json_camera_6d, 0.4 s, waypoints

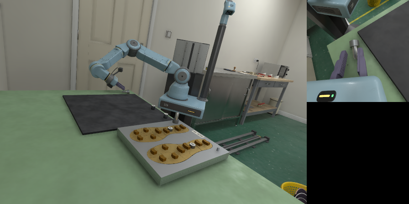R -197 -90 1134, 75 56 35, 19 33 -92, 26. Camera 336, 17 -94 -31
{"arm": {"position": [-0.197, -0.090, 1.134], "rotation": [0.631, -0.763, -0.142, 0.191, 0.330, -0.925], "gripper": 0.026}}

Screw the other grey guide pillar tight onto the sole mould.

{"arm": {"position": [-0.198, -0.071, 1.142], "rotation": [0.632, -0.761, -0.146, 0.182, 0.330, -0.926], "gripper": 0.026}}
